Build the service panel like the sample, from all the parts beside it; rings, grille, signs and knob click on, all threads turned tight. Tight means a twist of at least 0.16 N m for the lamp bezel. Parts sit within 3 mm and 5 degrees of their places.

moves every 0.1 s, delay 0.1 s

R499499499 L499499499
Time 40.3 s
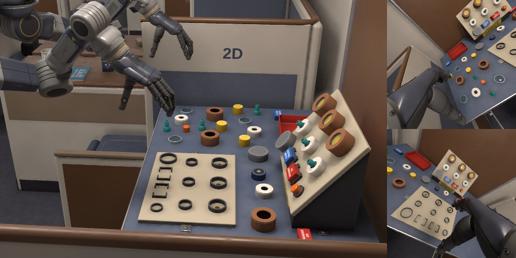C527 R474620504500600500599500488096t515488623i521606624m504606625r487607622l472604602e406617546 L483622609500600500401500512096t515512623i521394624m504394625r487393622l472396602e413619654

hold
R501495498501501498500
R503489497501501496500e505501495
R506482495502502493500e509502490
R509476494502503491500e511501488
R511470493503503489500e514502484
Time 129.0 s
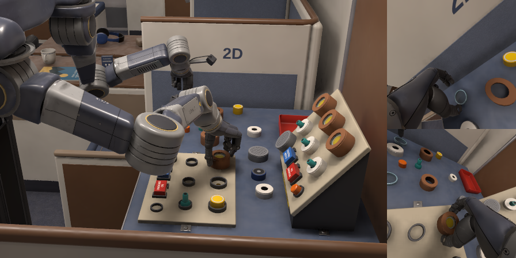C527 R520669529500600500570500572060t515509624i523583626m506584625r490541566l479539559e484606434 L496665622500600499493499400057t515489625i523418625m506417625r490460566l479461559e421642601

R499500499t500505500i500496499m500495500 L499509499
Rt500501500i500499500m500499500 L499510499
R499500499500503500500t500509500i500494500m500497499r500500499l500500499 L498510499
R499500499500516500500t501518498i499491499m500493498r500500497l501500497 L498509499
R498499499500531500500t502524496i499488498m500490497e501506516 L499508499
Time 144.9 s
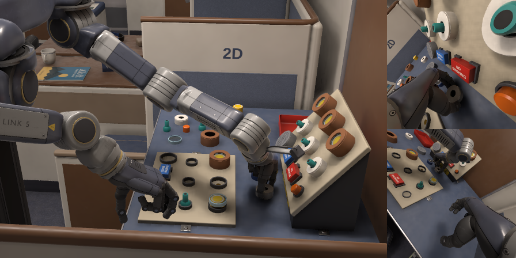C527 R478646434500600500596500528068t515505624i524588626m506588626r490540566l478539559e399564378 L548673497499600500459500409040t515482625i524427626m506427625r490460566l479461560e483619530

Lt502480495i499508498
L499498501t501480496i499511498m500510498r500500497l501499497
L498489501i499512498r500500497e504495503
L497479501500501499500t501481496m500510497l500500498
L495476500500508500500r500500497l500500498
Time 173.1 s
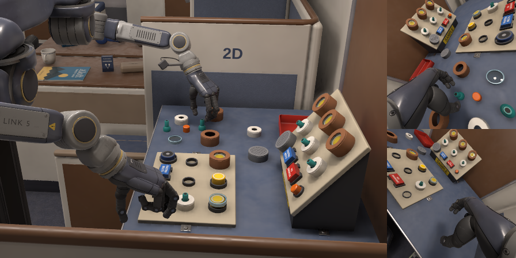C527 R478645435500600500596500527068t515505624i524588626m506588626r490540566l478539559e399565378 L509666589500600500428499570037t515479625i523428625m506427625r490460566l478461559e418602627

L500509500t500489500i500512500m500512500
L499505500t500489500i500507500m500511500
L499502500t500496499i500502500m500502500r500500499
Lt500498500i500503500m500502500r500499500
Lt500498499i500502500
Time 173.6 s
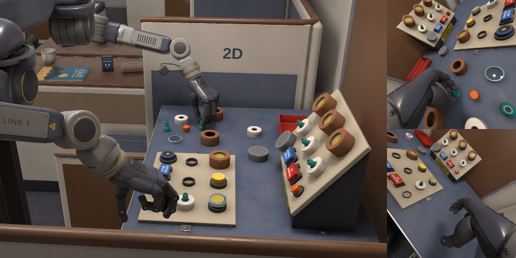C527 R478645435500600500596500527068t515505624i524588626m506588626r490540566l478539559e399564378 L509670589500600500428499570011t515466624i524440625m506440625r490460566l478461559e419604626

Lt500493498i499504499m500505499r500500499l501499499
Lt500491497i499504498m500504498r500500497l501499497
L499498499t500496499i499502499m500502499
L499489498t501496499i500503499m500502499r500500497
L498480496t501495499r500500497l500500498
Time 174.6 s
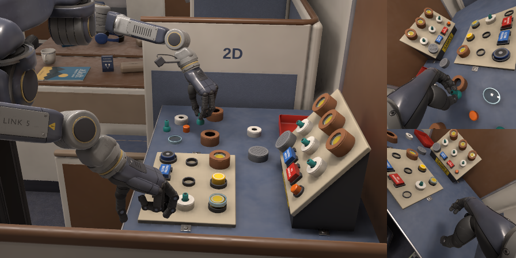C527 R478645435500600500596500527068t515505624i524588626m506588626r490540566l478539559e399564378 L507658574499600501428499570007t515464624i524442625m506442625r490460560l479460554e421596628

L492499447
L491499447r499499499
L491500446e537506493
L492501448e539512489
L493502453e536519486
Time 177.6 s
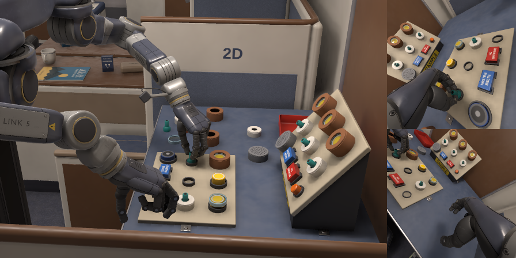C527 R478646435500600500596500527068t515505624i524588626m506588626r490540566l478539559e399564378 L500667531500600501428500570013t516467624i524439625m506439625r490458558l478459553e448608620

L496478507500503500500t500514500i500487500m500487500r500500504
L491482521500509500500r500501504l500502505
L486492536500516500500t499506500r500500503
L485498541500518500500r500500502l501501504
L486499539500518500500r500500502
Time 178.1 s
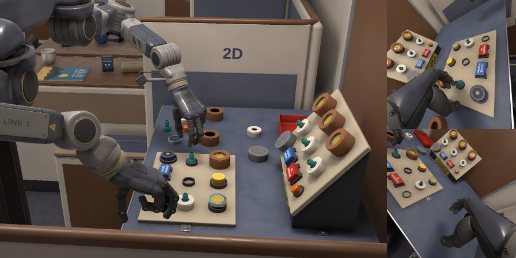C527 R478646435500600500596500528068t515505624i524588626m506588626r490540566l478539559e399564378 L496660542500600501441499581041t515481624i524425625m506425625r490459563l478461557e441595626

L486500537500519501500t500501500r500500502
L487500535500519501500
L487500534500519500500r500501501
L487499534500520500500r500501501
L486499535500520500500
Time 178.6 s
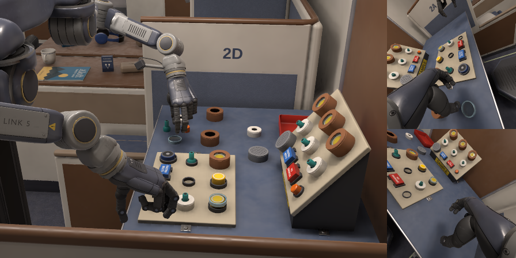C527 R478646435500600500596500527068t515505624i524588626m506588626r490540566l478539559e399564378 L489660562500600501472500596042t515482624i524425625m506425625r490459565l479461559e423592629

L486500536500519500500e489498500
L485500539500518500500r500500501
L485500539501517501500
L488500532501511501500
L491500523501505500500
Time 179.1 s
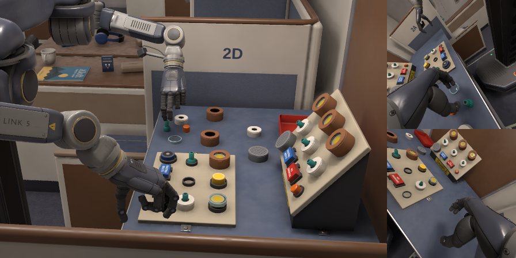C527 R478645435500600500596500527068t515505624i524588626m506588626r490540566l478539559e399564378 L482660582500600500505500600042t515482624i524425625m506425625r490460566l479461559e415593628

L495503512
L498506504e501500500
Le503499500
hold
hold
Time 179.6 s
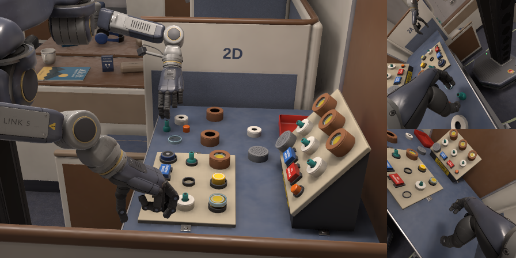C527 R478645435500600500596500528068t515505624i524588626m506588626r490540566l478539559e399565378 L480661587500600500507499600042t515482624i524425625m506425625r490460566l479461559e413593628

hold
L499508500t500496500i499504500m500504500
L499516500t500488500i499512500m500512500
L499517499
L499514499t500489500i500512500m500512500
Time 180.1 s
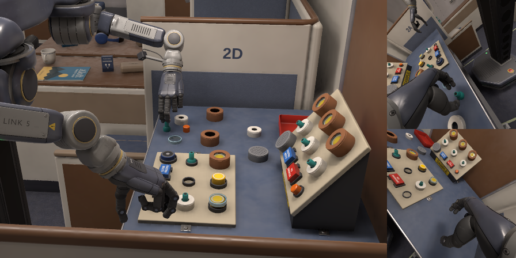C527 R478645435500600500596500527068t515505624i524588626m506588626r490540566l478539559e399565378 L480666587500600501507499600028t515475624i523432626m506432625r490460566l479461559e414595628

L499510500t500491500i500505500m500505500e502503500
L499505500t500497500i500505500m500505500
Lt500497500i500504500m500503500
Lt500499499i500502499m500502499
Lt500494498i500503499m500503499r500500498l500500499
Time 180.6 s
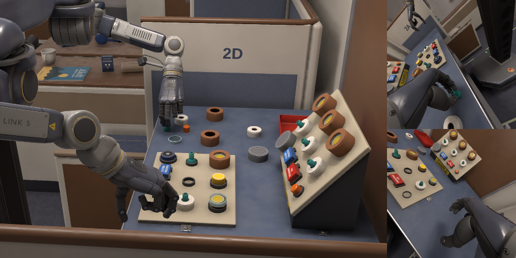C527 R478645435500600500596500527068t515505624i524588626m506588626r490540566l478539559e399564378 L480670587500600501507499600010t515466624i524442626m506442625r490460566l479461559e414597628

Lt501490497i499504498m500504498r500500497l500500497
Ll501500497
L499498500t501492498r500500497
L499490499t501493498i499504499m499504498r500500497l501499498
L500480495l500500498
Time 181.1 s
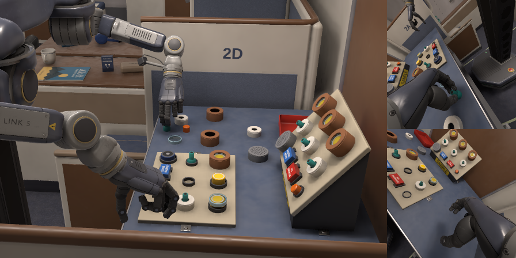C527 R478645435500600500596500527068t515505624i524588626m506588626r490540566l478539559e399564378 L480669587500600501507499600007t515464624i523442625m507442625r490460563l479461556e414597628

L503475483500497500500r500500497l500500498e502489502
L506475469500493500500l500500498e506489502
L509482457500490500500e512492502
L510491450500487500500r500499497l500499498e518497501
L511497447499486500500e523498501
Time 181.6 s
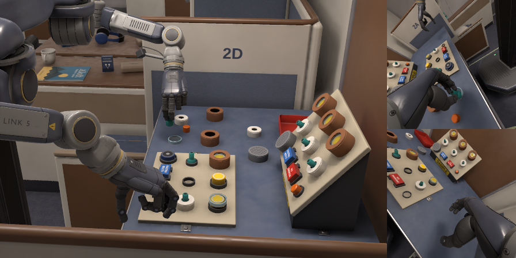C527 R478646435500600500596500527068t515505624i524588626m506588626r490540566l478539559e399565378 L484658572500600501496499600007t515464624i523442625m506443624r490460559l479460553e417592629

L511499447499485499500
L511500447500484499500i500505498r500499499l500499499
L511500447500483499500e543492495
L512500447500484499500e552487491
L512499447499484500500t500493498i499504499m500503499r499499499
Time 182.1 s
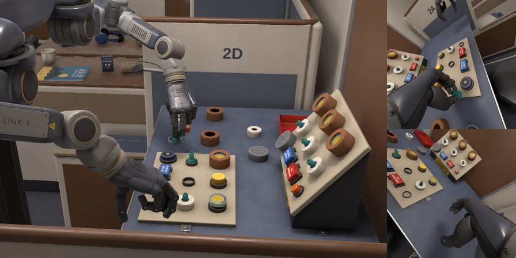C527 R478645435500600500596500528068t515505624i524588626m506588626r490540566l478539559e399564378 L490658543500600502467498594006t515464624i524443625m506443624r490458557l478459551e435590628

L511499446499485500500
L511499447499486499500
L511500449499487499500
L510502454500489499500
L507505465500494499500
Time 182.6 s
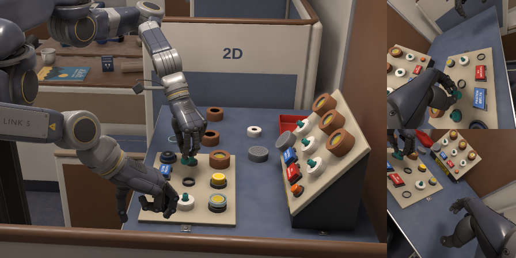C527 R478646435500600500596500527068t515505624i524588626m506588626r490540566l478539559e399564378 L497658514499600501444499583006t514464624i524443625m506443624r489458556l478458551e465594614

L505507477
L502508490
L500507498
L499504501
L499501501
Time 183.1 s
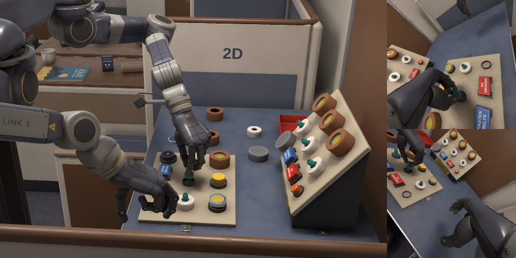C527 R478646434500600500596500528068t515505624i524588626m506588626r490540566l478539559e399564378 L499662505500600501442499581006t514464624i524443625m506443624r489458556l478458551e474602604

Lt502492498i499505498r500499499
hold
hold
L498502502499500499500
L497505502
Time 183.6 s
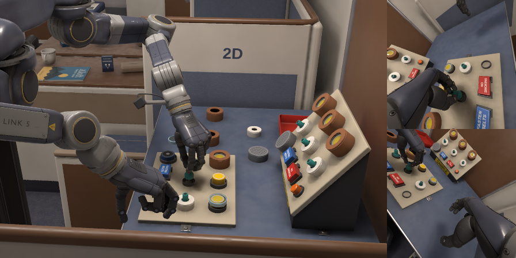C527 R478646434500600500596500527068t515505624i524588626m506588626r490540566l478539559e399564378 L499662506500600501442500581006t515464624i524443625m506443624r490457556l478458551e474602604

L498508502499500499500
L499509501
L499507500
L499506500
hold
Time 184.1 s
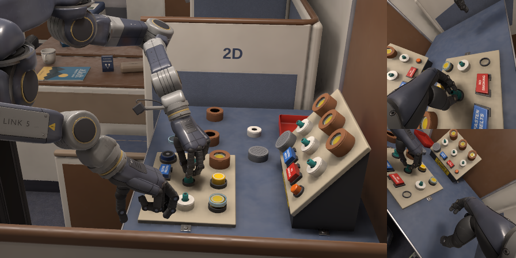C527 R478646434500600500596500527068t515505624i524588626m506588626r490540566l478539559e399564378 L499666506501600499442501581006t515464624i524443625m506443624r490457556l478458551e472606605

L499501501
hold
Lt501495499i499504499m500502500
Lr500500501
hold
Lt500497499i499502499m500501499
L499499501t500499500i500500499m500500499r500500499
Lt500501500i500498500m500498500
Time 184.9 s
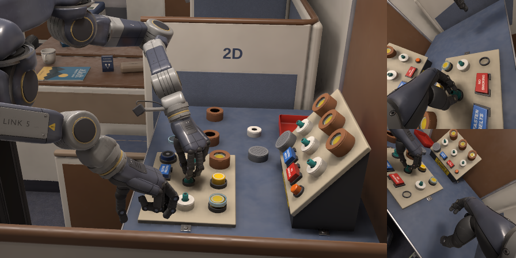C527 R478646434500600500596500527068t515505624i524588626m506588626r490540566l478539559e399564378 L499667506501600499442501581007t515464624i524442625m506443625r490457557l478458551e472606605

Lt500503500i500497500m500497500
L499499500t500504499i500496500m500496500
Lt500508500i500492500m500491500r500501502l500501501
L499493502t500516500i500485500m500484500r500503503l501502503e502492501
L498482505t500522501i500478501m500478501r500502506l501502505e502483505
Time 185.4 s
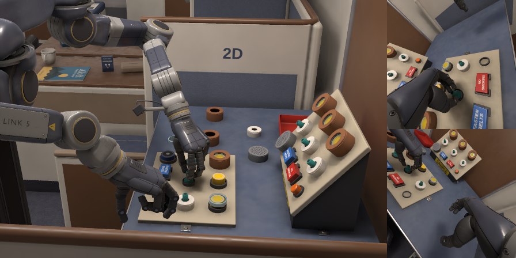C527 R478646434500600500596500527068t515505624i524588626m506588626r490540566l478539559e399564378 L498666506501600499442501581020t515470624i524436625m506435625r490458557l478459552e472606605

L496480517500502500500t500524500i500477500m500477500r500501504l501501503
L493488537500505500500i500484500r500500503l500500502
L490496551500508500500r500500502l500500502
L489499555500509501500i500497500r500500502
L489500555501510501500r500500502
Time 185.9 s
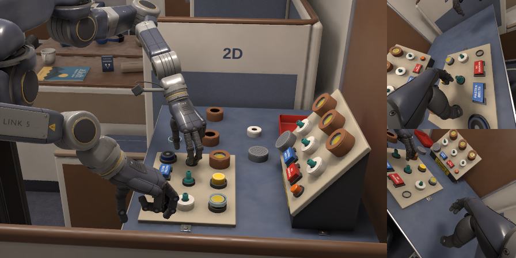C527 R478646435500600500596500528068t515505624i524588626m506588626r490540566l478539559e399564378 L495660523501600499449501586071t514496624i524410625m506410625r490460562l478461556e461593617

L490500555501510501500r500500502l501500502
L491500555501510501500r500500502
L490500554501510500500r500500502
L489499553500510500500l500500501
L489499551500509501500e459510503
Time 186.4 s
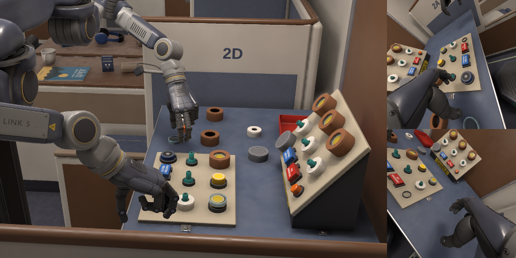C527 R478646435500600500596500527068t515505624i524588626m506588626r490540566l478539559e399564378 L490660553501600501465500594073t514497624i524409625m506410625r490460565l479461559e433584628

L492502541500507501500e472505501
L495507526
L497510512
L499510504501501500500
L499506500
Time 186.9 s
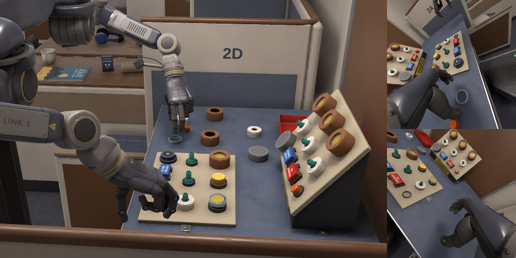C527 R478646435500600500596500528068t515505624i524588626m506588626r490540566l478539559e399565378 L487663569500600500472500596073t514497624i524409625m506410625r490460566l479461559e418589629

hold
L499500500
L499500500
hold
L499505500t501490500i500508500m500508500
L499515500t501487500i500512500m500512500
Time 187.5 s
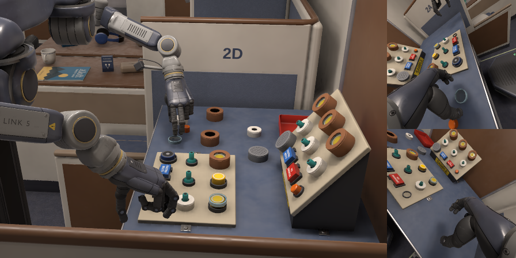C527 R478645435500600500596500528068t515505624i524588626m506588626r490540566l478539559e399565378 L487664569500600500473500596072t514497624i524409625m506410625r490460566l479461559e419590629

L499521499t500487500i500512500m500512500e505510499
L499520499t500489500i500512500m501512500
L499515500t500499500i500503500m501503500
L499509500t500497500i500502500m500502500r500500499
L499504500t500499500i500504500m500503500r500500501
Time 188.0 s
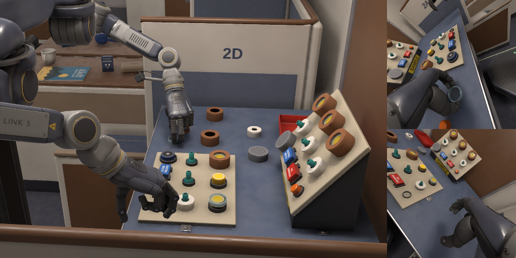C527 R478645435500600500596500527068t515505624i524588626m506588626r490540566l478539559e399564378 L487674569500600500473500596043t515482624i524425626m507425625r490460566l479461559e420595628

Lt500497500
Lt500496500m500504500r500500501
Lt500498500i500501500m499500500
Lt500492499i499503499m500502499r500500498l500500499
Lt501487498i499506499m500505499r500500497l501500497
L500495500t501486497i499507498m500506498
L500485499t501485497i499508498m500508498r500500497
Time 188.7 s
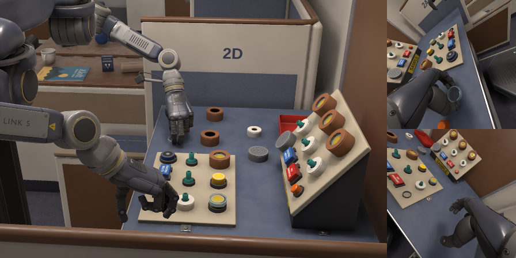C527 R478645435500600500596500527068t515505624i524588626m506588626r490540566l478539559e399564378 L487675569500600500473500596037t515480624i524428625m506427625r490460565l478461558e420596628

L501475494500497500500i499509498r500500497l501499498
L505468487500491500500l501500498e503476503
L510470479500486500500i499508499r500500497l500500498e513472502
L513479472500483500500r500500497l500500498
L514488469500482500500
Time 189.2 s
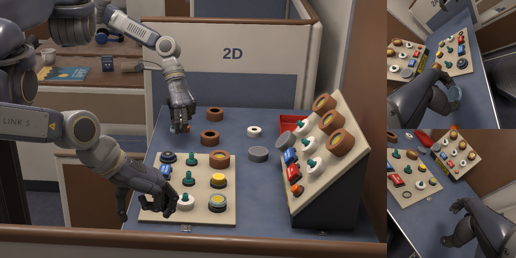C527 R478645435500600500596500528068t515505624i524588626m506588626r490540566l478539559e399564378 L490662564500600501461499592036t515479624i524429625m506428625r490460561l479461555e422586629

L513494470500482500500r500499497l500499498
L512498471500483500500
L511499471499483500500e532503493
L511499471499483499500r500499499l500499499e523529496
L513499472499482499500
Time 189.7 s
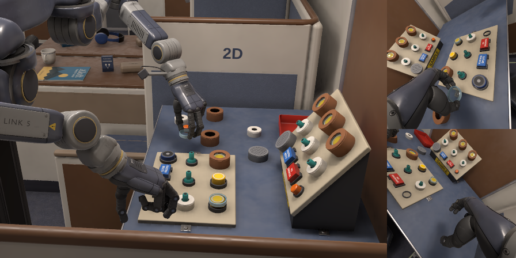C527 R478646435500600500596500528068t515505624i524588626m506588626r490540566l478539559e399564378 L498659547499600501434498575036t515479624i524429626m506428625r490459557l479460552e441577626

L514499473500481499500
L514499472500480499500r499499499l500499499
L514499471500480499500
L514499470500481500500e540528470
L514499469500481500500e542522465
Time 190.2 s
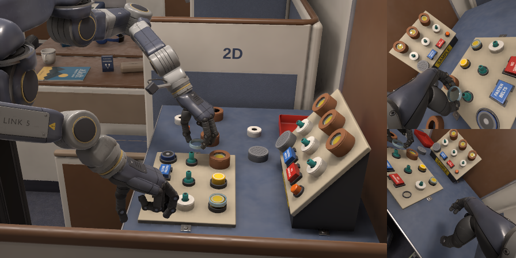C527 R478645435500600500596500527068t515505624i524588626m506588626r490540566l478539559e399564378 L505659532500600501412499548036t515479624i524429626m506428625r490458556l478458551e457599619

L515500468500481500500e541520460
L516500466500482500500e539517455
L516501464500483499500e536513451
L515503465500485499500e530510453
L512505472500491500500e520507464
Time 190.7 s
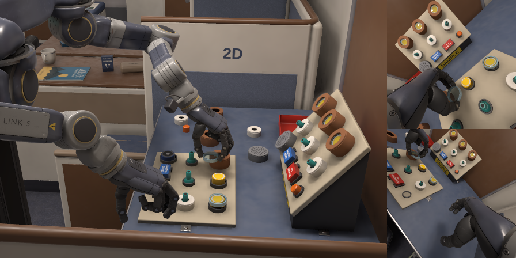C527 R478645435500600500596500528068t515505624i524588626m506588626r490540566l478539559e399564378 L514659513499600500401499515036t515479624i524429626m506428625r490458556l478458551e478609596

L508506482e510505478
L503507492e503503491
L500507499e500502498
L499504501
hold
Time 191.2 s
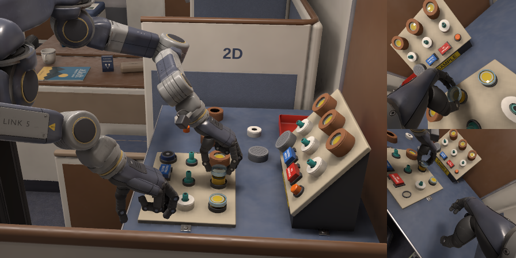C527 R478646434500600500596500528068t515505624i524588626m506588626r490540566l478539559e399564378 L518663504499600501400499508036t515479624i524429626m506428625r490458556l478458551e484611585

hold
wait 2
L499499502
hold
hold
L499500501
